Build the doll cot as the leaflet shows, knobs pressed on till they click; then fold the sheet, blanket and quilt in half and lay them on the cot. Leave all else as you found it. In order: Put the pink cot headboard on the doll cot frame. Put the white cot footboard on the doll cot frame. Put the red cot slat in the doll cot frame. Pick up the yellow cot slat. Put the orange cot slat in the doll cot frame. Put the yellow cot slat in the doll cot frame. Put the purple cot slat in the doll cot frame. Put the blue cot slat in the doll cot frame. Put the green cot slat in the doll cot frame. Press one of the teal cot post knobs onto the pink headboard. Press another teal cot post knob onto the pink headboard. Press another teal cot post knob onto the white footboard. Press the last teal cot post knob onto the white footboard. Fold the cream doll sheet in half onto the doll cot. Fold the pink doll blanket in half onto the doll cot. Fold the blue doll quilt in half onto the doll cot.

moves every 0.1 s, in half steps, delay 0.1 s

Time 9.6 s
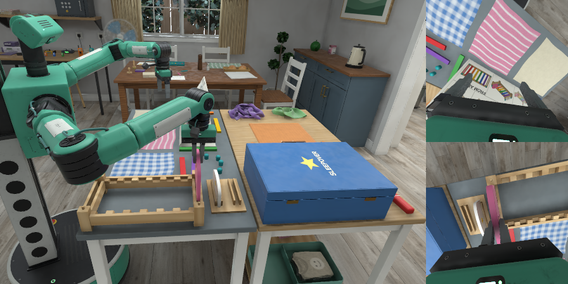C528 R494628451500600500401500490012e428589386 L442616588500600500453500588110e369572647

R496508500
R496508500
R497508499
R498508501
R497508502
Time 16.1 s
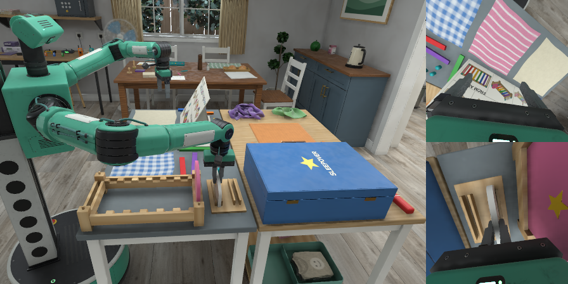C528 R513659464500600500401500489012e444587403 L442615588500600500453500588110e369572647

R497462499e502466503 L497466499e503468498
R497454499e502460503 L496458500e503462498
R498446501e502456503 L497448502e503458498
R497442502e503454505 L497444502e503454498
R496446500e503452505 L498448501e503454498
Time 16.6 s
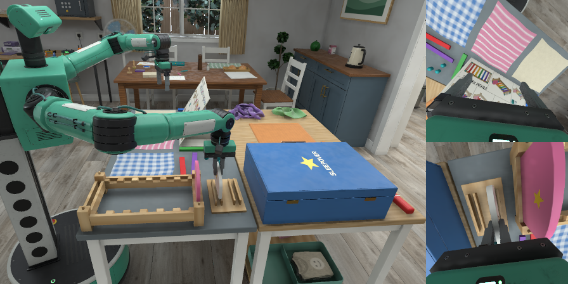C528 R513648464500600500401500489012e444578403 L442605588500600500453500588110e369564647

R497448499e503452505 L497450499e503454498
R498452501e503454505 L497452499e503456498
R498452501e503454505 L497454502e503458498
R496456500e503456505 L497458502e503460498
R496454500e503458505 L497456502e503460498
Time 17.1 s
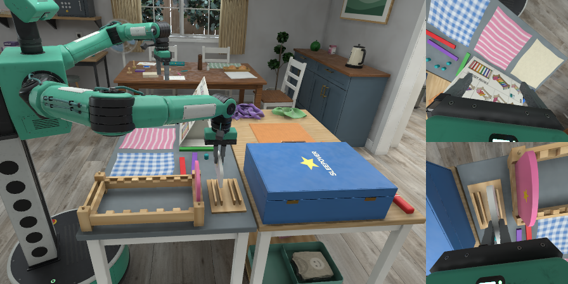C528 R513635464500600500401500489012e444566403 L443592588500600500453500588110e369551646

R497456502e503458505 L496458500e503462498
R498456501e503458505 L496458500e503462498
R498458501e503460505 L497460502e503464498
R498460501e503462505 L498462501e503464498
R496460500e503462505 L497462499e503464498
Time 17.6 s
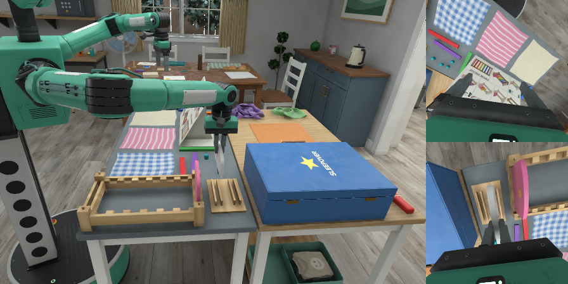C528 R513625464500600500401500489012e444555403 L443582588500600500453500588110e369540646

R496458500e503462505 L496460500e503464498
R497458499e503462505 L496460500e503466498
R498460501e505464504 L497462502e503466498
R497458502e506462506 L497460502e503464498
R497458502e503460505 L497460502e503464498
